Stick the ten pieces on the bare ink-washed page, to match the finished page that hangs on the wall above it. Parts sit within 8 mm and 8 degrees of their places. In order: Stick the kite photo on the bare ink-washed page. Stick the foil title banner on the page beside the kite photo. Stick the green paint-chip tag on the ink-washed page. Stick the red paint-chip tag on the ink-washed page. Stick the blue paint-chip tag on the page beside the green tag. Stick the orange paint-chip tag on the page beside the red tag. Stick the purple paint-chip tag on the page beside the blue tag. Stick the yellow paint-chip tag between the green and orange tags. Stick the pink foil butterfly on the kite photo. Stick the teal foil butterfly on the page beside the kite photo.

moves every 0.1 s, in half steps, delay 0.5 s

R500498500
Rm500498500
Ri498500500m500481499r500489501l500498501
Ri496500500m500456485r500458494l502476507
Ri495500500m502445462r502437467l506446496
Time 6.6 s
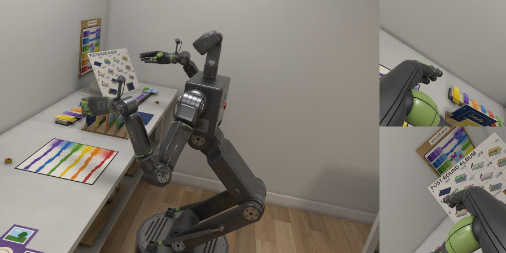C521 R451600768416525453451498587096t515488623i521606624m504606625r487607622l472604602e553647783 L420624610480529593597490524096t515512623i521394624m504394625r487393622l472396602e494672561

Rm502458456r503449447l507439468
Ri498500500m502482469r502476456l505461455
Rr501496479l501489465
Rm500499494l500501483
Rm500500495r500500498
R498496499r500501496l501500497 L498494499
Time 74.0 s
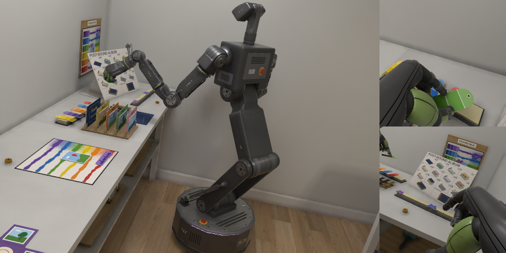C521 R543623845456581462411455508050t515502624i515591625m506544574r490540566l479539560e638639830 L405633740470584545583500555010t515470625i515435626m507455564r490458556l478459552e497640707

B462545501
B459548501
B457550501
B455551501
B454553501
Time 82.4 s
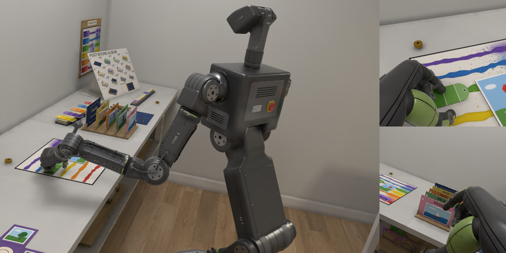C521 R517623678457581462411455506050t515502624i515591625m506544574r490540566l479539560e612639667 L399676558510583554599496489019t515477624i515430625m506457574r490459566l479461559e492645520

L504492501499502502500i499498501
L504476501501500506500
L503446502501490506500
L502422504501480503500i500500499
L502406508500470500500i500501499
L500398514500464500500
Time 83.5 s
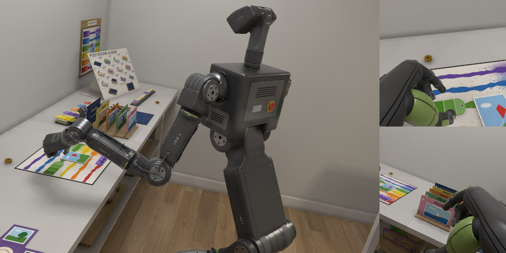C521 R517623678457581462411455506050t515502624i515591625m506544574r490540566l479539560e612639667 L398656560495584554600500509019t515477624i515430625m506457575r490460566l479461559e493646522

L484460542500462500500
L483472546501462498500
L483482546501464498500
L490490529500478500500
hold
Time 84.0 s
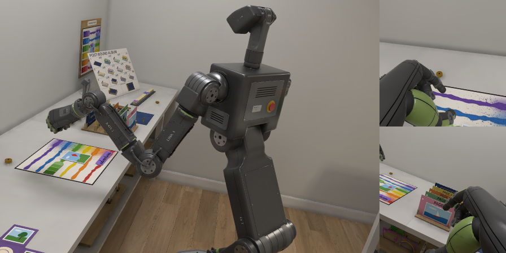C521 R517623678457581462411455506050t515502624i515591625m506544574r490540566l479539560e612639667 L395639568478584550592500540019t515477624i515430625m506457575r490460566l479461559e486646532

hold
L502498497500500500500
hold
hold
B504497499
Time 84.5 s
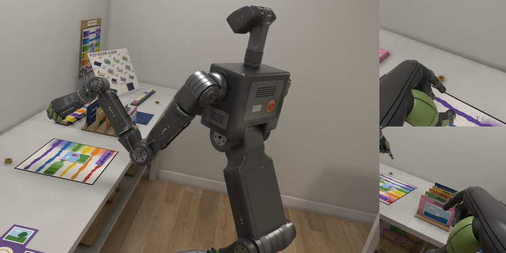C521 R517623678457581461411455506050t515502624i515591625m506544574r490540566l479539560e613639667 L390633578466584543578500563019t515477624i515430625m506457575r490460566l479461559e479643548

B510492497
B517485495
B524479493
B530474491
B536469489
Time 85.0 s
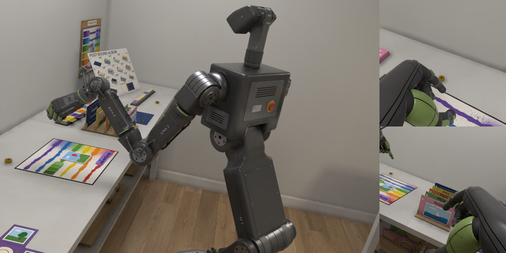C521 R517623678457582462411455506050t515502624i515591625m506544574r490540566l479539560e613639667 L390633578466584543578499563019t515477624i515430625m506457575r490460566l479461559e479643549

B541465487
B545461486
B549458485
B551456485
B552455484
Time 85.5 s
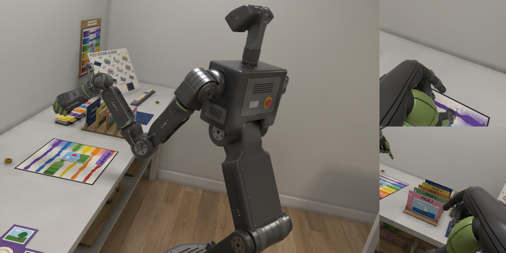C521 R520623695456581463411455508050t515502624i515591625m506544574r490540566l479539560e614639679 L390633597467584544579500561019t515477624i515430625m506457575r490460566l479461559e478643563

B553454484
B554453484
B552455484
B549457485
B546460486
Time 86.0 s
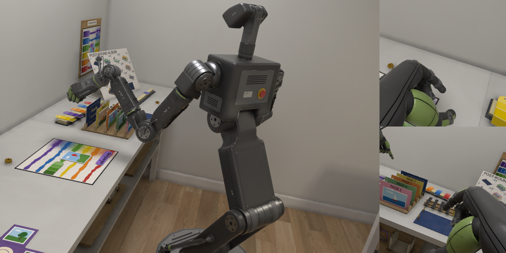C521 R527623736454581465412455514050t515502624i515591625m506544574r490540566l479539560e621639716 L392634646469584545583500556019t515477624i515430625m506457575r490460566l479461559e477643609

B543463487
B538468488
B533472490
B526477492
B520483494
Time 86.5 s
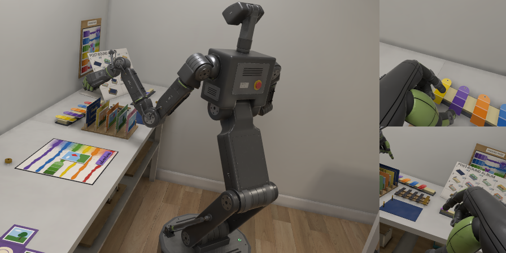C521 R536623774452581468413455519050t515502624i515591625m506544574r490540566l479539560e629639749 L396633692472584547586500551019t515477624i515430625m506457575r490460566l479461559e480643650

B513489496
B506495498
hold
hold
L494504520500484500500 B500500500
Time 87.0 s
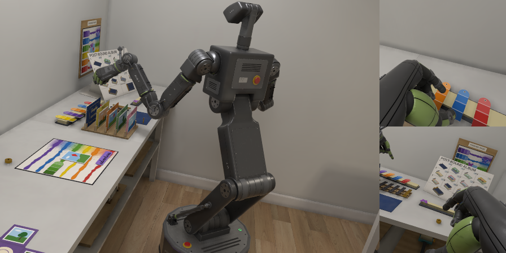C521 R543623797450581470413455522050t515502624i515591625m506544574r490540566l479539560e635639768 L400633720474584548587500548019t515477624i515430625m506457575r490460566l479461559e482643675

L490510547500468500500
L492516558500462500500
L494522552500460500500
L495530540500462500500
L494540534500462500500
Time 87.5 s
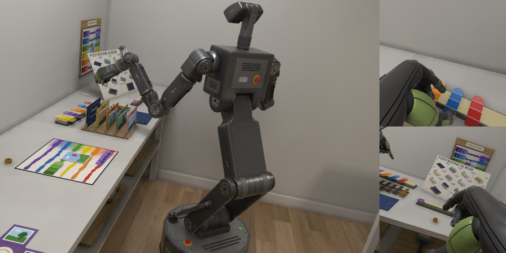C521 R544622797450582470413455522050t515502624i515591625m506544574r490540566l479539560e636639770 L400634723472584547585500552019t515477624i515430625m506457575r490460566l479461559e482643679

L495550533500462500500e500482543
L496558531500462500500e489478531
L496568524501460498500e489476531
L497574519501462498500
L500572514500468500500
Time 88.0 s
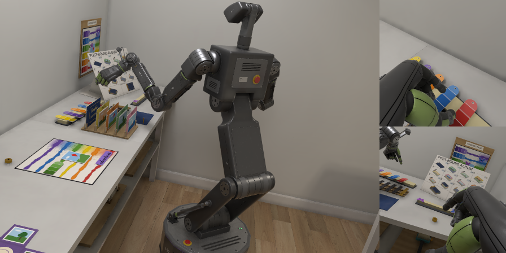C521 R544623798450581470413455522050t515502624i515591625m506544574r490540566l479539560e636639770 L397641736457584534562500578019t515477624i515430625m506457575r490460566l479461559e484639696

L503560507500474500500
L503534502501484498500
L501510498
hold
hold
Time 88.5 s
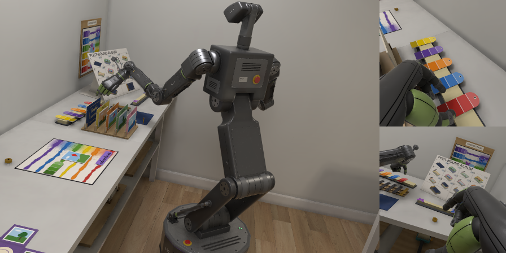C521 R544623798450581470413455522050t515502624i515591625m506544574r490540566l479539560e636639770 L395659742448584518532500595019t515477624i515430625m506457575r490460566l479461559e483633705

hold
hold
hold
L498498499
hold
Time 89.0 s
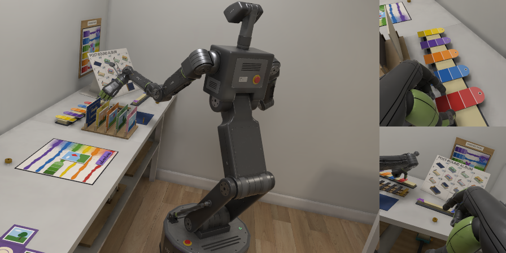C521 R544623798450581470413455522050t515502624i515591625m506544574r490540566l479539560e636639770 L396664742447584514526500597019t515477624i515430625m506457575r490460566l479461559e483632707

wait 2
L487504501
L472510503
L466512504502500501500
L469514503
L481516499
L493516496
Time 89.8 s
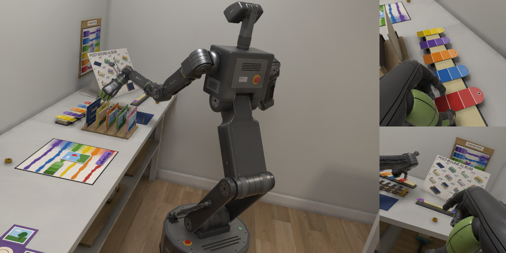C521 R544623798450581470413455522050t515502624i515591625m506544574r490540566l479539560e636639770 L395664742447584514526500597019t515477624i515430625m506457575r490460566l479461559e482631708

L499516494
L499512494
L501506496
hold
Li500499501
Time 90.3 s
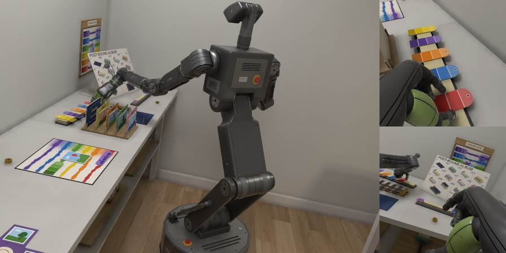C521 R544623798450581470413455522050t515502624i515591625m506544574r490540566l479539560e636639770 L387669743447584515526499597019t515477624i515430625m506457575r490460566l479461559e477625710

hold
Lt500495500i500503501
L503500499i500504500
L502498501i500505500
L502498501t500496500i500507499
Lt500496500i500506500
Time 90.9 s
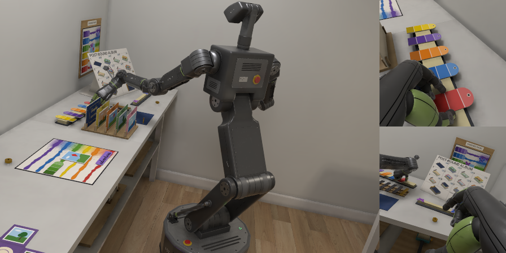C521 R544623798450581470413455522050t515502624i515591625m506544574r490540566l479539560e636639770 L387671742447583515526500597018t515477624i516431625m506457575r490460566l479461559e476624710

L503498499t500496500i500501499
Lt500501500i500503499
L503498499t500495498i501509497m500500499r500500499
Lt501488496i502516496m500500497r500500497l500500497
Lt501483495i502520494
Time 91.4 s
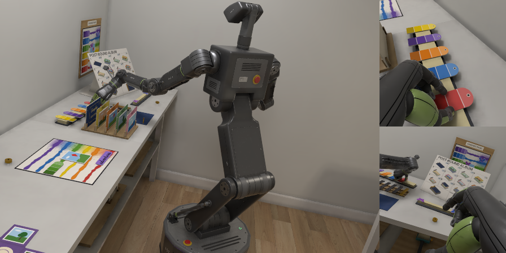C521 R544623798450581470413455522050t515502624i515591625m506544574r490540566l479539560e635639770 L387670742447583514526500597010t515470624i516435626m506457575r490460566l479461559e476624710

Lm500500497r500500497l501500497
Lt501486496i502517495m500500497r500500497l501499498
Lt501490497i502511497m500500497l501499498
Lt500492498i501509498m500500497r500500497l500500498
L501492498m500500497l500500498
L501486498m500500497r500499497l500500498
L501476498m500500497l500499498
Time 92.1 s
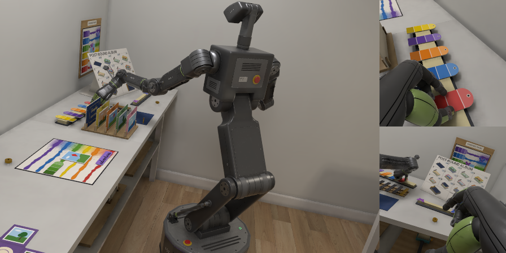C521 R544623798450581470413455522050t515502624i515591625m506544574r490540566l479539560e636639770 L387670743447584515526500597010t515471625i515436626m506456571r490460562l479461556e476625710

L502468497500502500500
L503450495500512500500m500499498r500499499l500499499
L506436494499522502500
L510428490499530502500
L513426487499536502500m500500499r499499499
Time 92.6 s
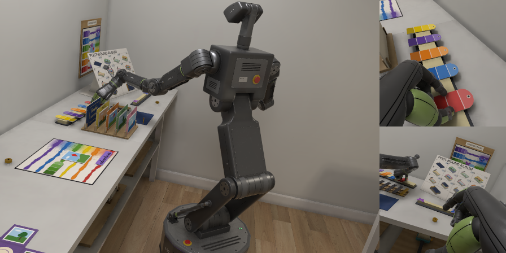C521 R544623798450581470413455522050t515502624i515591625m506544574r490540566l479539560e636639770 L387669743447584515526499597011t515472625i515436626m507456566r490459559l479460553e477625710

L517432485499536502500t501490498i502510497
L522436486499536502500t501491498i502508497l500499499
L526444484500534500500t501490497i502510497e500522457
L530450481500536500500t501491498i501508498
L531458480500536500500t501490497i501509497
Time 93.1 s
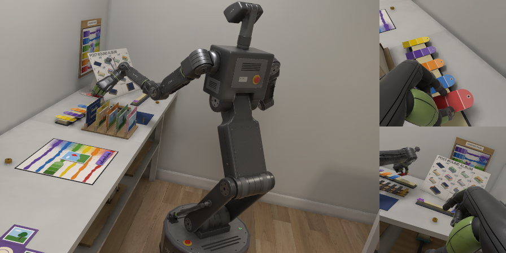C521 R544623798450581470413455522050t515502624i515591625m506544574r490540566l479539560e636639770 L388656742450584522540500592011t515472625i515436626m507455564r490458557l478459552e479631705

L533464479500536500500t501491498i501508498
L536470479502534501500
L540476476502536501500
L543484476500536500500
L543488476499532502500
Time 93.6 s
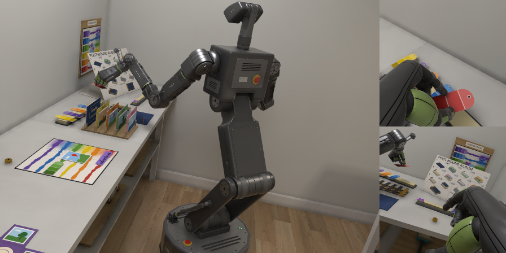C521 R544623798450581470413455522050t515502624i515591625m506544574r490540566l479539560e636639770 L396640738461584538570500572011t515472625i516436626m507455563r490457556l478458551e481639691

L527492485500520500500
L511496495500508500500
hold
hold
L501498498
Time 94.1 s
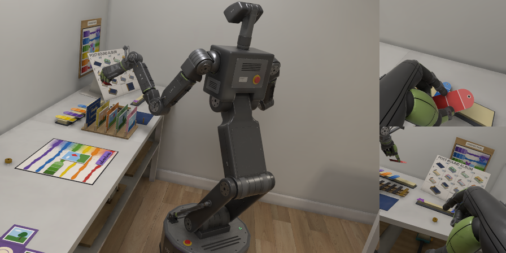C521 R544623798450581470413455522050t515502624i515591625m506544574r490540566l479539560e636639770 L406634733475584549589500545011t515471625i516436626m507455563r490457556l478458551e484644679

B497503502
B491508505
B483514509
B476519513
B469525517
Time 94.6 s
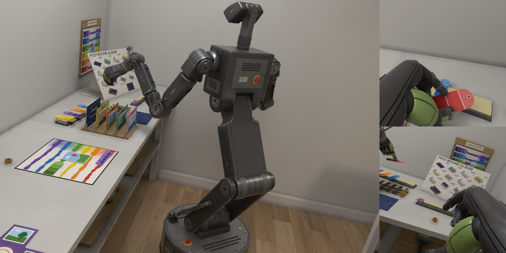C521 R544623798450581470413455522050t515502624i515591625m506544574r490540566l479539560e635639770 L409633732478584550592501540011t515471625i516436626m507455563r490457556l478458551e484644678

B464529520
B459534523
B455537525
B451540527
B448541528
